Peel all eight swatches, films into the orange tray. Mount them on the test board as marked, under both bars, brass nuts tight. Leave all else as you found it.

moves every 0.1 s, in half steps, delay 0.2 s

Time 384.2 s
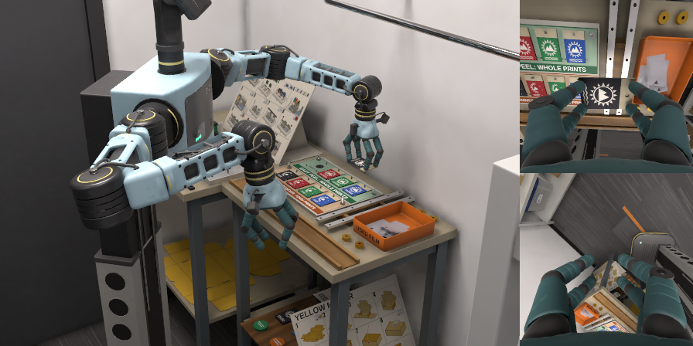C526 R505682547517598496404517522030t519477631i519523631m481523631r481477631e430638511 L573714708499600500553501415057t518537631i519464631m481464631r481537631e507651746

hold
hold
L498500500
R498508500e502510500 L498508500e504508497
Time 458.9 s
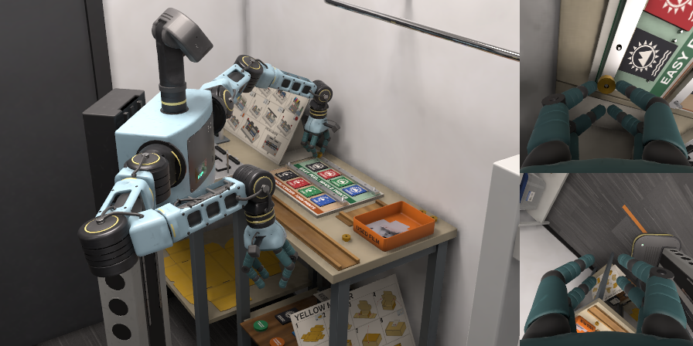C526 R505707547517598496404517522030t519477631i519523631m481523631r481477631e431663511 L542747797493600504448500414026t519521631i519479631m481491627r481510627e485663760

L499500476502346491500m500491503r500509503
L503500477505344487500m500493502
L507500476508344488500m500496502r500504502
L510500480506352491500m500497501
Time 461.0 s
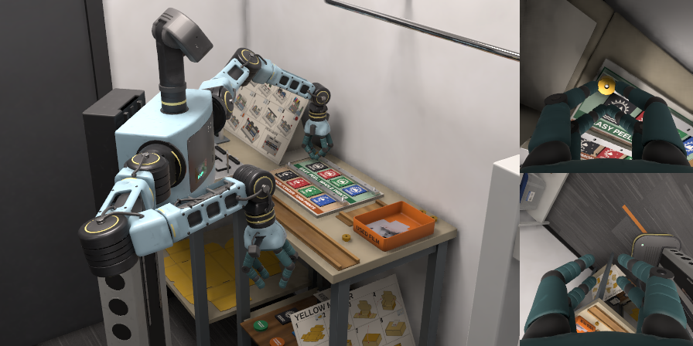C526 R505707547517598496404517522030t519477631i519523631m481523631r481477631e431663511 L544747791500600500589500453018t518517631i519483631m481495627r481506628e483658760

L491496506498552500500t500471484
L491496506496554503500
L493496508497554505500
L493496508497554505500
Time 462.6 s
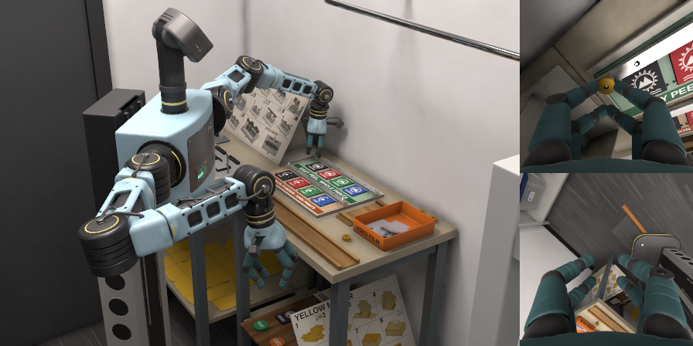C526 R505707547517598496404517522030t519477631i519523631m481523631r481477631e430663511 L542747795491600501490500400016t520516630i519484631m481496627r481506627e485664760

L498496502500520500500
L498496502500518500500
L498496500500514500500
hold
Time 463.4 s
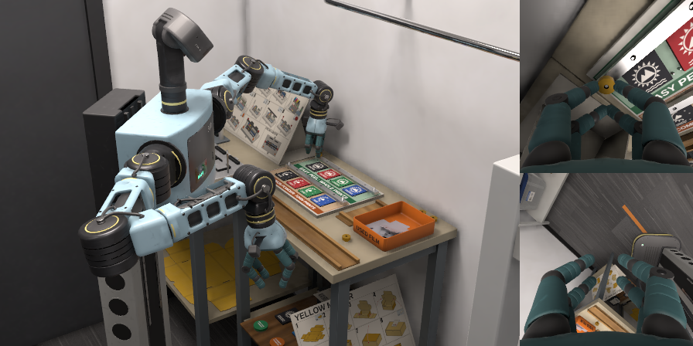C526 R505707547517598496404517522030t519477631i519523631m481523631r481477631e430663511 L542747796491600502476500403016t520516630i519484631m481496627r481506627e485664760

Li502542471
Li502542471
L498498500500510498500i502542471
L498498502500520498500i502542471
L498498502500530498500i502542471
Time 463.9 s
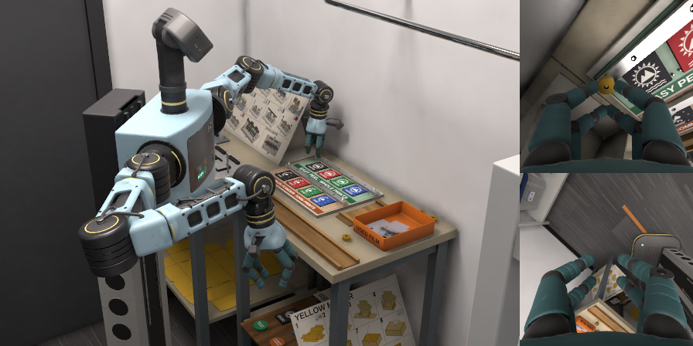C526 R505707547517598496404517522030t519477631i519523631m481523631r481477631e430663511 L542747796491600502476500403016t520516630i519484631m481496627r481506627e485664760

L499498504500534500500i502542471
L498498502500528500500i502542471
Li502542471
Li503542471
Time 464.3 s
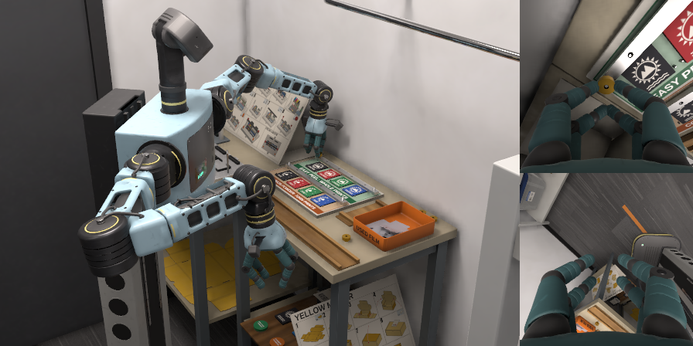C526 R505707547517598496404517522030t519477631i519523631m481523631r481477631e431663511 L542747797492600503463500407016t520516630i519484631m481496627r481506627e485663760

Li503542471
Li503542471
Li503542471
Lt499482492i502528485m500519488r500481488
Lt500497499i500505498m500503498r500497498
L498498498500500500500t500502500i500498500m500498500r500502500
L498496498t500504500i500497500m500496500r500503500
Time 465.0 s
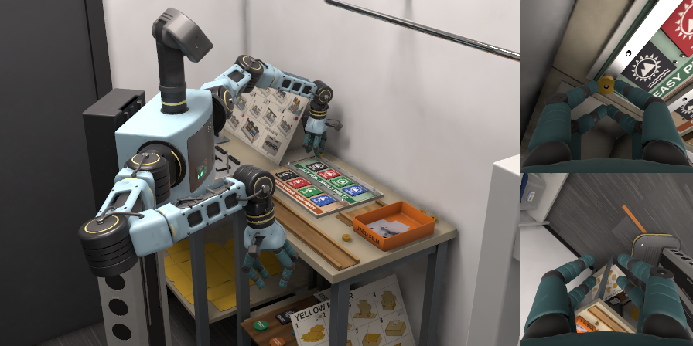C526 R505707547517598496404517522030t519477631i519523631m481523631r481477631e431663511 L542747797492600503459500409018t521517630i519483631m481496627r481506628e485663760

Lt499507500i500494500m500489501r500510501
Lt499508500i500493500m500487502r500512502
L499490496t498504501i500496500m500487503r500512503
L505470485t499500501i500499500m500491503r500508502
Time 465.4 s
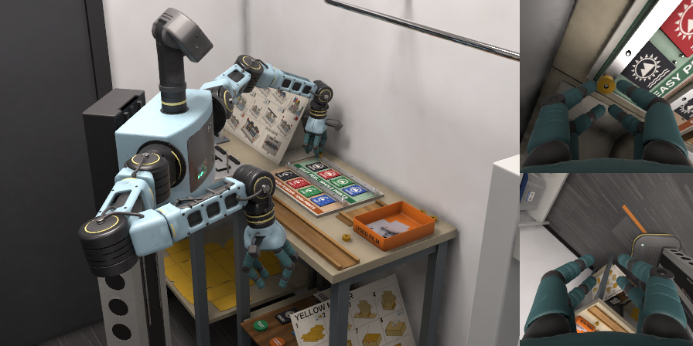C526 R505707547517598496404517522030t519477631i519523631m481523631r481477631e431663511 L542747797492600503460500409028t520522630i519478631m481489628r481512628e485663760

L514452460m500494502r500505501
L530446420r500503501
L536454382500494498500
L535468354499482496500m500498500
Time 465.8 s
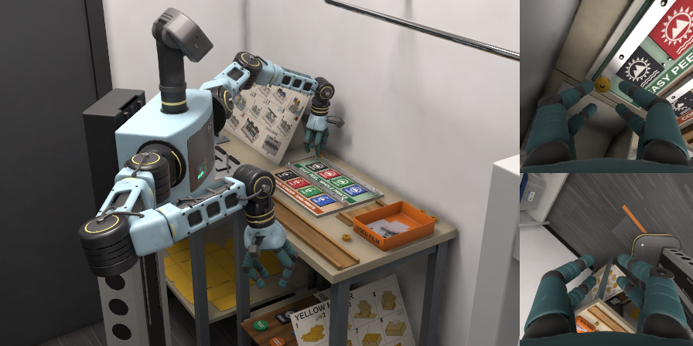C526 R505707547517598496404517522030t519477631i519523631m481523631r481477631e431663511 L545741792492600504459500409032t519524631i519476631m481478631r481522631e483659760

L525482337497470495500m500499500r500501500
L516490331496462493500
L511496328494460491500
L508498327496460491500
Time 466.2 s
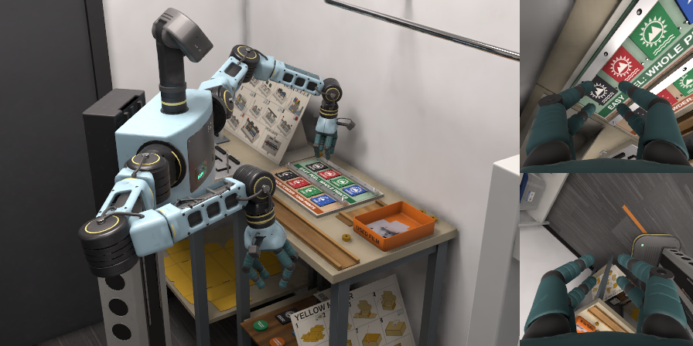C526 R505707547517598496404517522030t519477631i519523631m481523631r481477631e431663511 L550737767494600503472501404032t519524631i519476631m481476631r481524631e482654760

L508498327496460491500
L508498327496458493500
L511498328496458491500
L511498328498458490500
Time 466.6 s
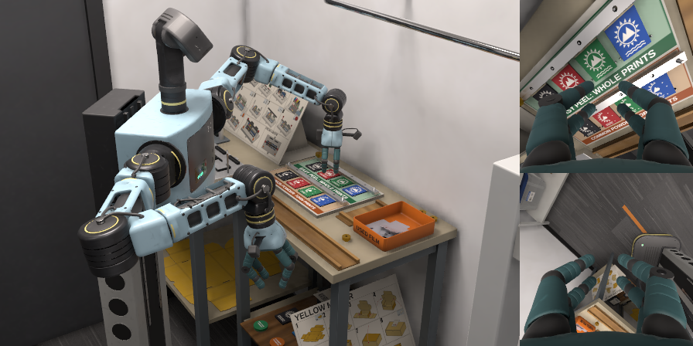C526 R505707547517598496404517522030t519477631i519523631m481523631r481477631e431663511 L552737742498600502491501400032t519524631i519476631m481476631r481524631e483655760

L511498328498460490500
L511498328500460492500e568638445
L513496328500460492500e578630422
L513496328502460491500
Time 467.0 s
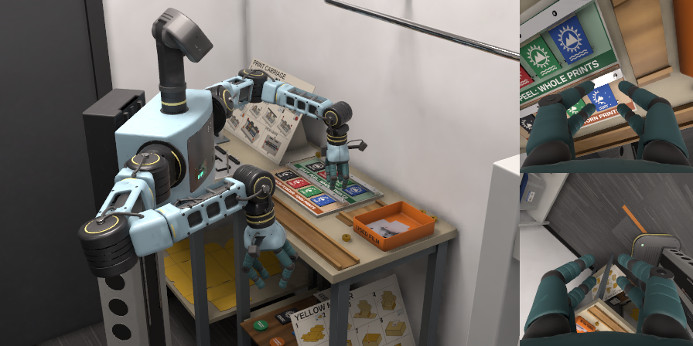C526 R505707547517598496404517522030t519477631i519523631m481523631r481477631e431663511 L555737714503600501515500401032t519524631i519476631m481476631r481524631e489672758

L511496330502460491500
L509498337502462491500
L506506354500466492500e572544395
L505524387501474494500e550528418
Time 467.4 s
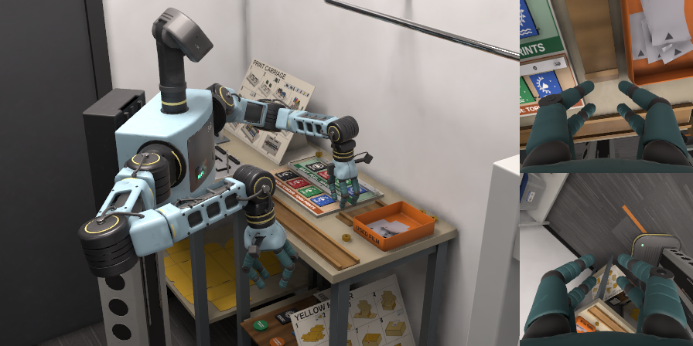C526 R505707547517598496404517522030t519477631i519523631m481523631r481477631e430663511 L558736683507600504540501408032t519524631i519476631m481476631r481524631e506696738

L502542424501482494500
L500552461
L499548486
L498532498
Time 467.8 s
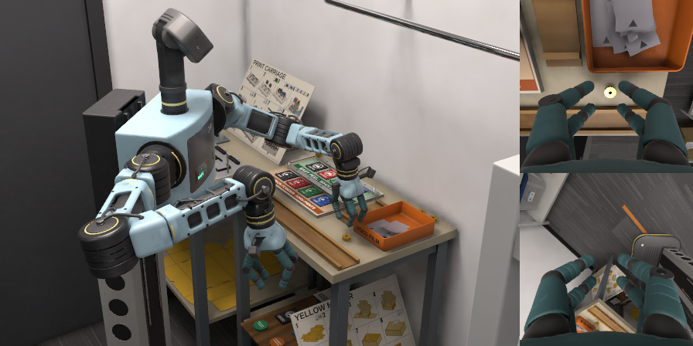C526 R505707547517598496404517522030t519477631i519523631m481523631r481477631e430663511 L559741667509599506551501414032t519524631i519476631m481476631r481524631e513699728

hold
hold
hold
hold
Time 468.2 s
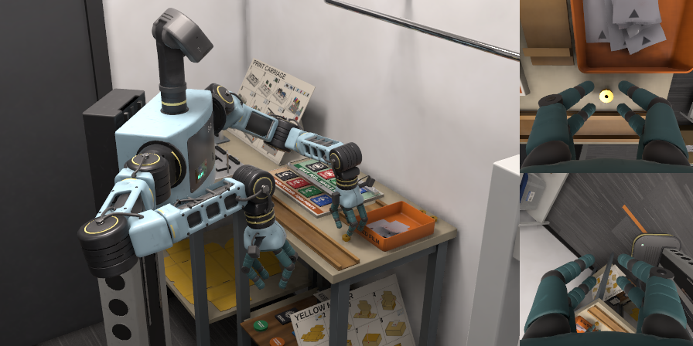C526 R505707547517598496404517522030t519477631i519523631m481523631r481477631e430663511 L559746666510599506551500414032t519524631i519476631m481476631r481524631e512701727

hold
hold
L499500504
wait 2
L498500502
hold
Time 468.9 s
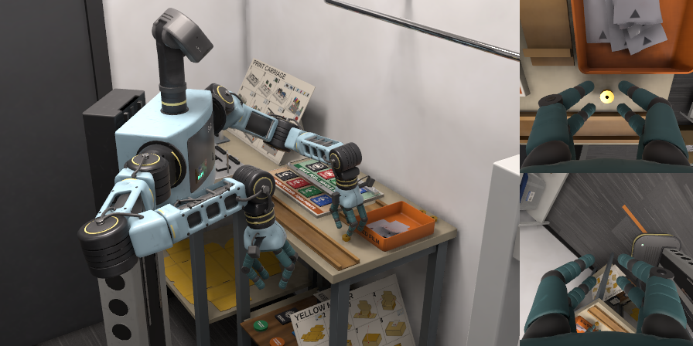C526 R505707547517598496404517522030t519477631i519523631m481523631r481477631e430663511 L559746667510599505551500414032t519524631i519476631m481476631r481524631e512701727

hold
L505512503
L509526504500498500500
L509536504
L505536503
L500524502500500500500
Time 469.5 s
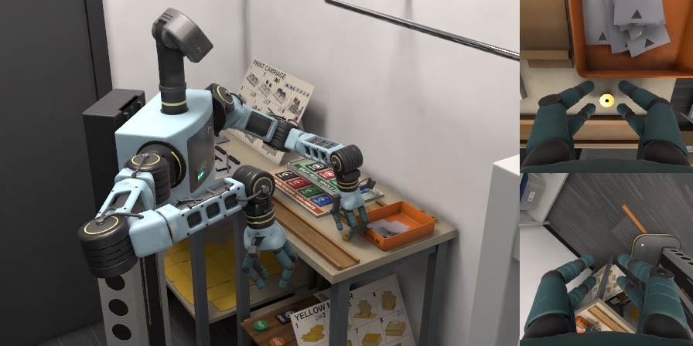C526 R505707547517598496404517522030t519477631i519523631m481523631r481477631e430663511 L561749667509599506552500414032t519524631i519476631m481476631r481524631e512702727

hold
hold
hold
hold
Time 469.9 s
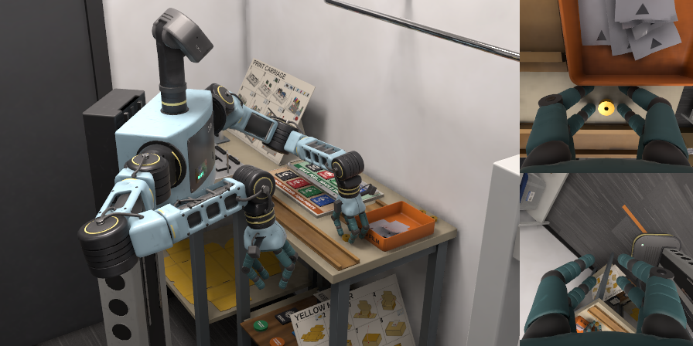C526 R505707547517598496404517522030t519477631i519523631m481523631r481477631e430663511 L561753667509599506552500414032t519524631i519476631m481476631r481524631e511703726

Lt500494500i500505500m500505500r500495500
hold
Lt500494500i500505500m500505500r500495500
Li500505500m500505500r500495500
Lt500495498i500508498m500508498r500492498
Lt500489495i500516493m500517493r500483493
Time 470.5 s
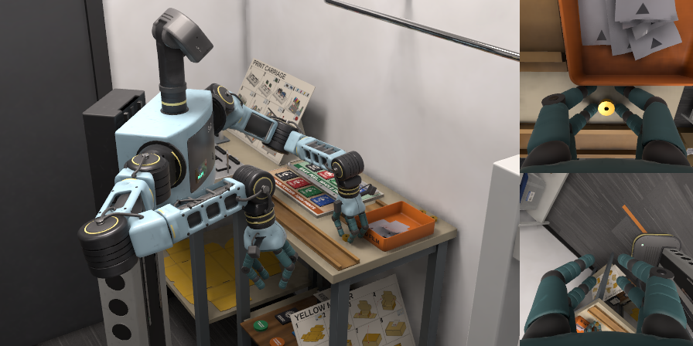C526 R505707547517598496404517522030t519477631i519523631m481523631r481477631e430663511 L561753667509599506552500414022t519518631i519480631m481480631r481520631e511703726

Lt499500500i500501500m500503500r500497500
L498494502i500496502r500497500
L498472500
L498446502m500504500
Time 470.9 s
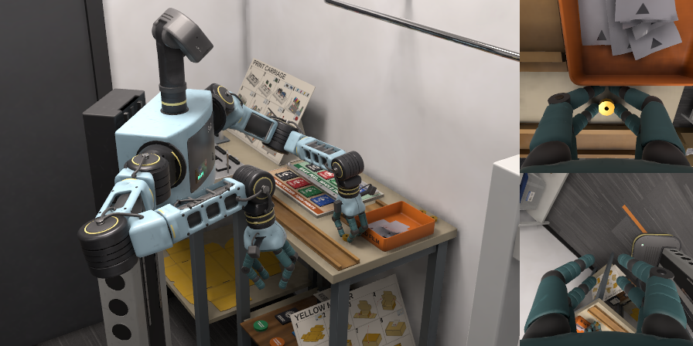C526 R505707547517598496404517522030t519477631i519523631m481523631r481477631e430663511 L561753667509599506552500414003t519510628i519491628m481482631r481518631e511703726

L494424509498494500500m500505499r500495499
L491420524500484500500
L477438556500458500500m500506498r500494499e491466545
L466462589500430500500e470464570
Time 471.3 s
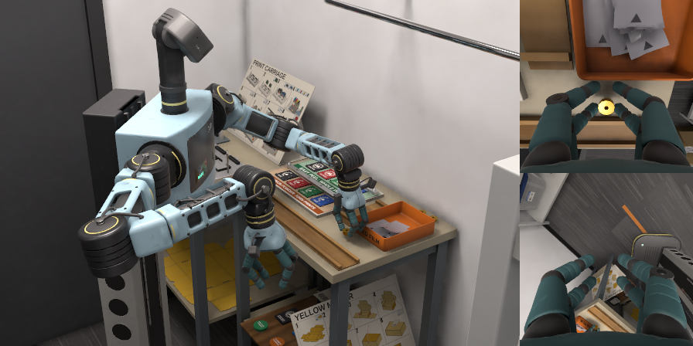C526 R505707547517598496404517522030t519477631i519523631m481523631r481477631e430663511 L560744668509599505553500415015t518516631i519484631m481481632r481519632e512700728

L453484624500402502500r500493498
L443498647498384502500m500507498
L438502660500374502500m500507497
L435502665500370502500r500492497
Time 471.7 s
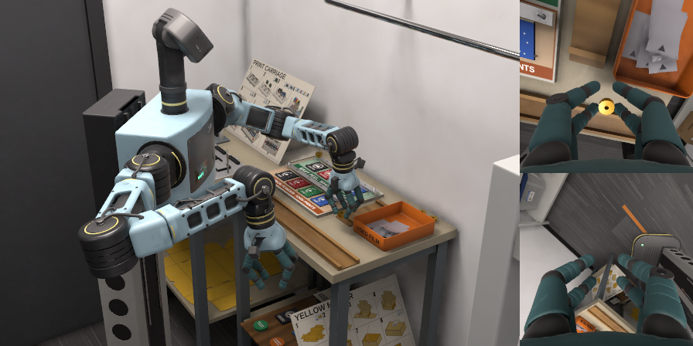C526 R505707547517598496404517522030t519477631i519523631m481523631r481477631e430663511 L555738682507599508582499443016t518516631i519484631m481482632r481518632e504693742

L435502665502370502500m500508497
L436500663501370504500r500491497
L436500663500370502500
L436498663500368502500m500509497r500491497
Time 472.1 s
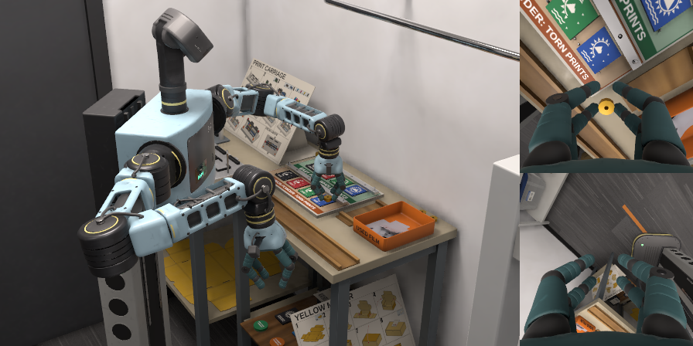C526 R505707547517598496404517522030t519477631i519523631m481523631r481477631e430663511 L544739709500600510599499512016t518516631i519484631m481482631r481518632e488671758

L437496667502368502500
L437496667502368500500m500510497r500490497
L437496667502370500500r500490496
L438498662502374500500
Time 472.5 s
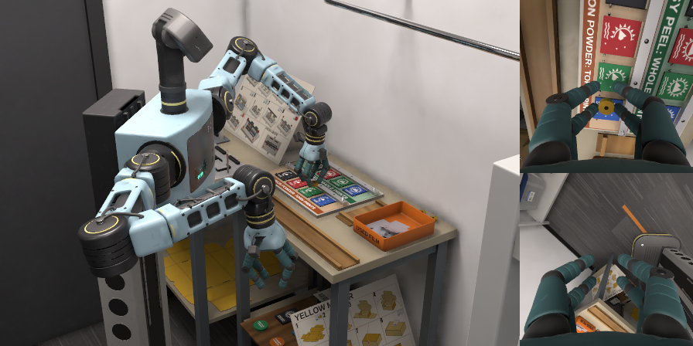C526 R505707547517598496404517522030t519477631i519523631m481523631r481477631e430663511 L533740735492599506565501576016t518516631i519484631m481482631r481518632e478641757

L442500651500384500500m500511497r500489496
L448500633500398502500
L457502607502418502500m500512496
L464506583502436502500r500489496e487506505
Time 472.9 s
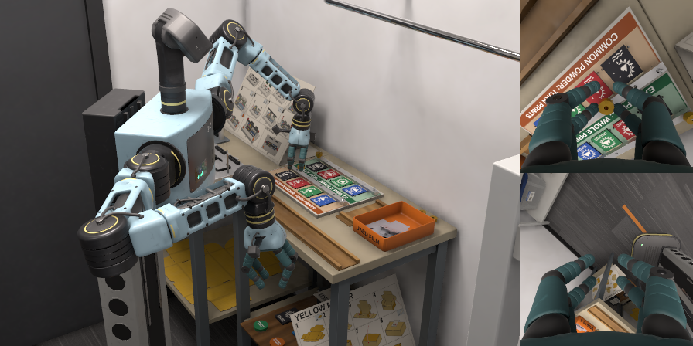C526 R505707547517598496404517522030t519477631i519523631m481523631r481477631e431663511 L523740761490599499500501600016t518516631i519484631m481482632r481517631e471634755

L470512561502460500500
L475516546m500512496r500488496
L481514528m500513495
hold
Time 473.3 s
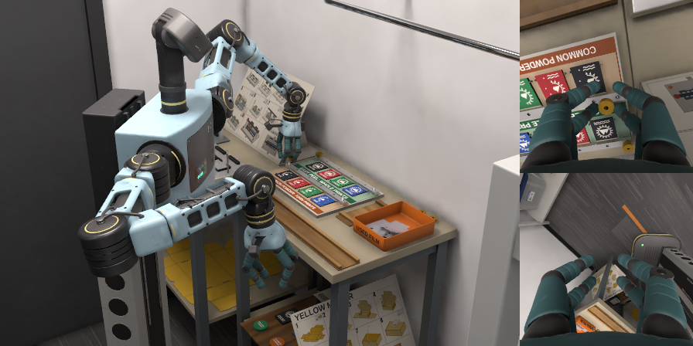C526 R505707547517598496404517522030t519477631i519523631m481523631r481477631e431663511 L517741775490599496466501594016t518516631i519484631m481482632r481517631e469636756

hold
Lm500513495r500487496
Lm500514495
hold
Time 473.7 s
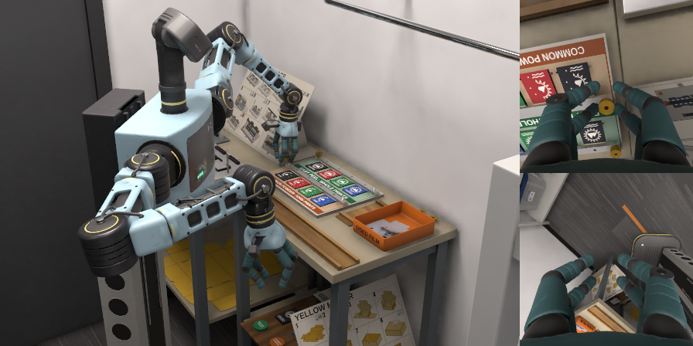C526 R505707547517598496404517522030t519477631i519523631m481523631r481477631e431663511 L516743777491599496464501593016t518516631i519484631m481483631r481518631e469636757

Lr500486495
hold
L498498498m500514495
Lr500485495
Lm500515495r500485494
hold
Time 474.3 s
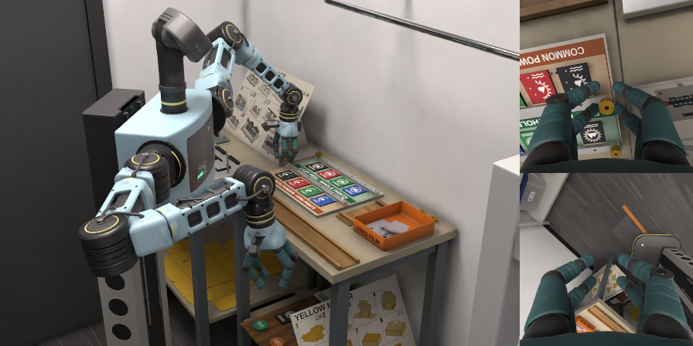C526 R505707547517598496404517522030t519477631i519523631m481523631r481477631e431663511 L516743777491599496465500594016t518516631i519484631m481483631r481518632e469636757

Lr500485494
Lr500485494
Lm500516494r500484494
L500500500
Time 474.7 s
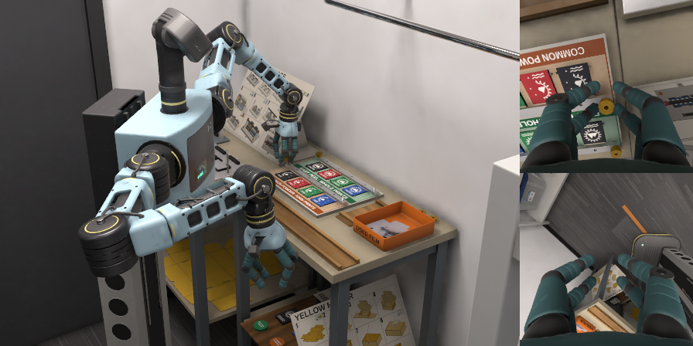C526 R505707547517598496404517522030t519477631i519523631m481523631r481477631e431663511 L516743777491599496465500594016t518516631i519484631m481483632r481517631e469636757

L504502501
L506504501m500517494
L506508501
L502510500m500517493
L500512500r500483494
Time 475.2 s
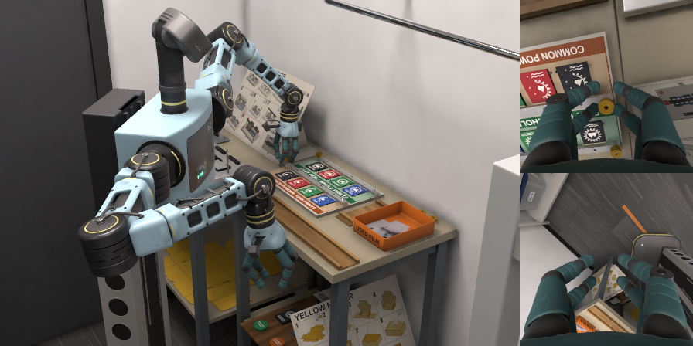C526 R505707547517598496404517522030t519477631i519523631m481523631r481477631e431663511 L517743778490599496465500594016t518516631i519484631m481483632r481517631e470637757

L498512498m500517493
L498512498
L498510498m500517493r500483493
Lm500517493r500483493
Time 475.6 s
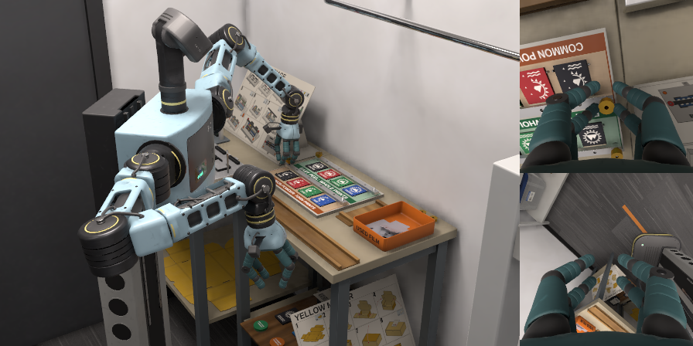C526 R505707547517598496404517522030t519477631i519523631m481523631r481477631e431663511 L517745778490599496465500594016t518516631i519484631m481483631r481517632e471638757

Lm500517493r500482493
hold
hold
L496506503502540489500
L493508508504578479500
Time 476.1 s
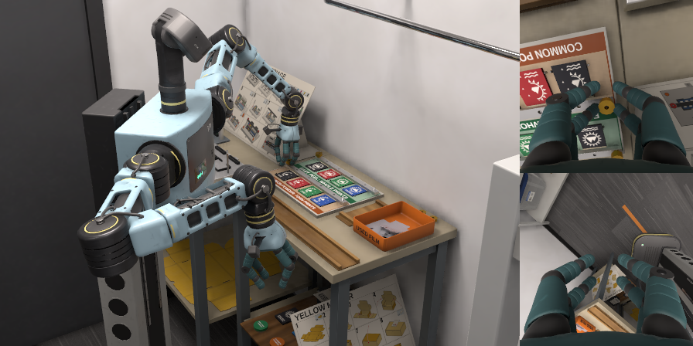C526 R505707547517598496404517522030t519477631i519523631m481523631r481477631e431663511 L517746778491599496465500594016t518516631i519484631m481484631r481517631e471639758

L494506511502610479500
L497504513499614488500r500482492
L498504509501586496500r500481492
hold
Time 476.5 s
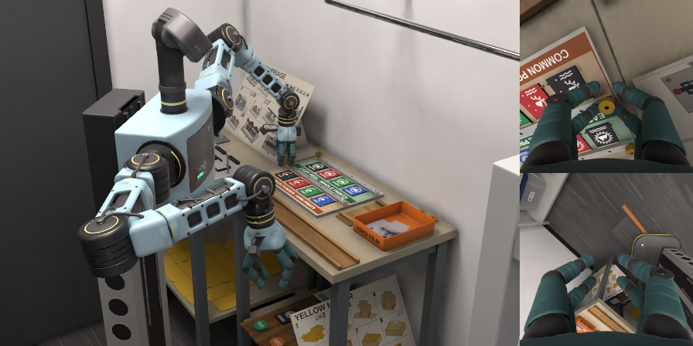C526 R505707547517598496404517522030t519477631i519523631m481523631r481477631e431663511 L517747779498600499497501600016t518516631i519484631m481484631r481517631e468638757

Lm500517494
L496502501500506500500
hold
hold
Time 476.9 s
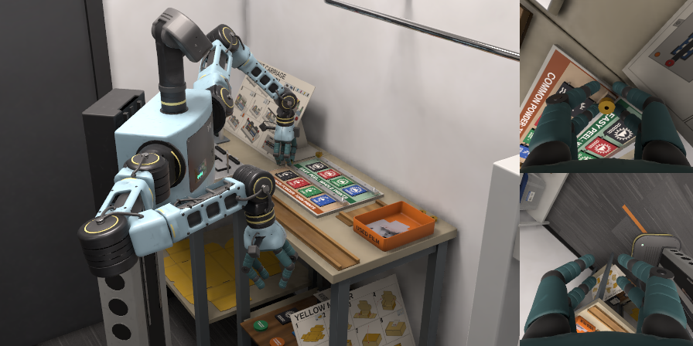C526 R505707547517598496404517522030t519477631i519523631m481523631r481477631e431663511 L517747780501600500533500594016t518516631i519484631m481484631r481517631e466639758

hold
L498500500500500500500
Lr500481492
hold
Lm500517494
L498500500
hold
Lr500481492
hold
L498500500500500498500t500506500i500494500m500511495r500486494
